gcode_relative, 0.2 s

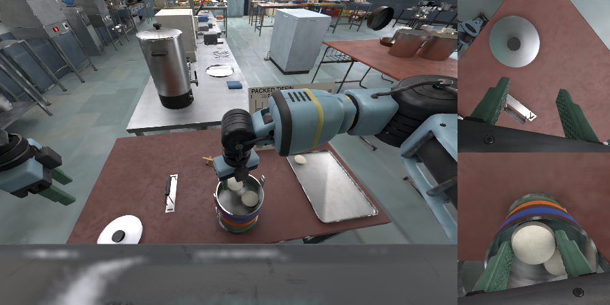R 376 -18 169, 0 0 -100, 39 -92 0, 53. L 311 399 247, 0 0 -100, 77 64 0, 60. Base. Head 0 49. Camera 132 0 587, 66 0 -75, 0 -100 0

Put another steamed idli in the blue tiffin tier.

T1 G91 G1 X-0.1 Y0.1 Z-15.4 A0.0 B0.0 C0.0 S51.5
